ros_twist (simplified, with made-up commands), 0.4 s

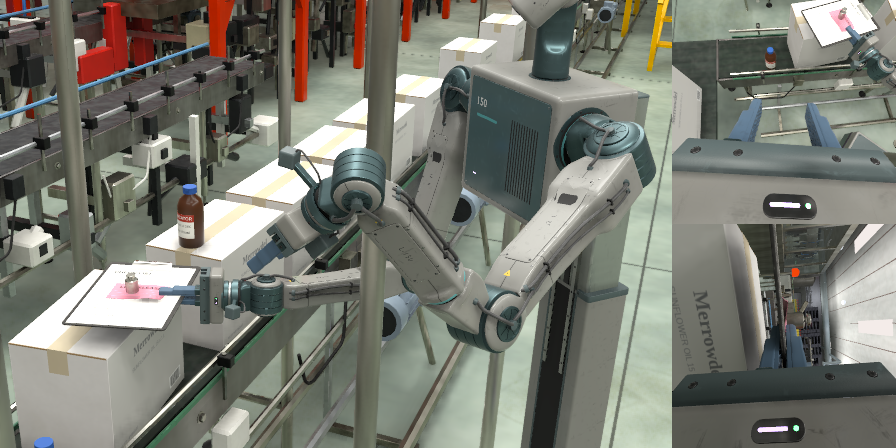R 772 -258 321, 93 -37 2, -2 1 100, 5. L 745 267 630, 38 -59 -71, -84 -54 0, 51. Camera 1172 1369 1178, -40 -83 -39, -90 42 3

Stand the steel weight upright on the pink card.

right_twist: {linear: {x: 0.030, y: -0.040, z: -0.068}, angular: {x: 0.02, y: 0.02, z: -0.23}}
right_gripper: {position: 0.000}
left_twist: {linear: {x: 0.000, y: -0.001, z: 0.000}, angular: {x: 0.00, y: 0.00, z: 0.00}}
left_gripper: {position: 0.051}
